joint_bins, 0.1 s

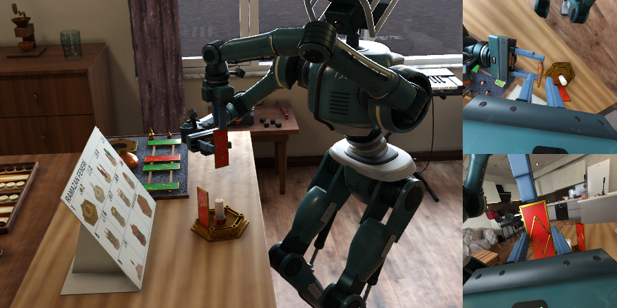R joints 14 49 -25 103 -32 59 89, 411 -134 178, 7 99 15, 100 -8 0, 45. L joints 129 -15 -118 69 -39 76 61, 412 -129 254, -1 1 -100, 9 100 1, 24. Torso joints 345. Base. Camera 1232 1194 880, -49 -76 -42, -83 56 -3

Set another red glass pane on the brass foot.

128 128 128 128 128 128 128 81 127 128 127 129 127 126 128 56 128 128 128 128
